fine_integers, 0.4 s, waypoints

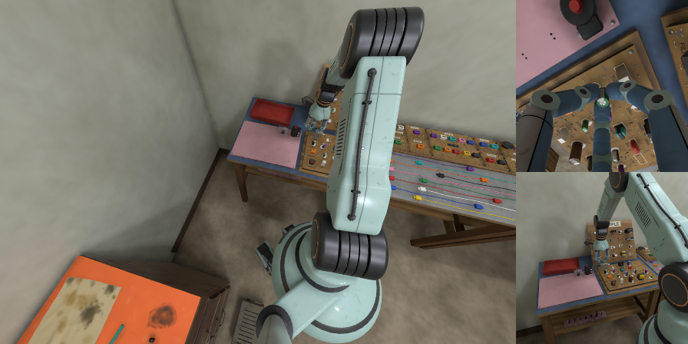R 393 -372 89, 0 1 -100, -29 -96 -1, 8, tips 0 -11 146, 12 7 146, -10 6 146. Base. Head -32 61. Camera 29 175 728, 41 -26 -87, -53 -85 0
39278,-37168,8909,-31006,4671,13,794,0,-1133,14562,1161,660,14552,-977,552,14565,0,0,0,-5569,10650

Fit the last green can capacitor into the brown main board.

33611,-44685,7436,-31080,4685,-45,0,0,-397,14232,171,100,14022,60,-54,13991,-78,-8,-1,-5567,10630
